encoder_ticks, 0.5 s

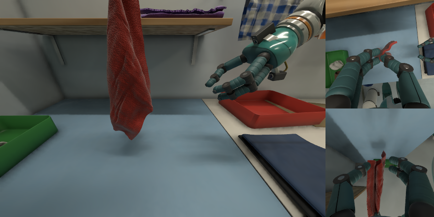R joints 101 74 -108 103 -23 39 3, 457 -131 209, 2 74 -67, -100 -3 -7, 40, tips 0 -29 145, 12 28 146, -12 28 146. L joints 128 59 -87 106 -78 81 -28, 469 92 413, 42 -1 -91, -17 -98 -7, 0, tips 0 7 146, 12 -7 147, -12 -5 148. Torso joints 485. Base. Head 0 29. Camera 199 0 288, 88 0 -48, 0 -100 0
3195,2885,822,3215,1787,2494,2077,40,0,-29,145,12,28,146,-12,28,146,3508,2719,1053,3250,1157,2967,1734,0,0,7,146,12,-7,147,-12,-5,148,485,0,0,2048,2047,2374

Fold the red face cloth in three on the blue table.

3195,2885,822,3215,1787,2494,2077,40,0,-29,146,12,28,146,-12,28,146,3508,2718,1053,3248,1157,2967,1736,0,0,-2,142,12,1,144,-12,3,144,485,0,0,2048,2048,2375
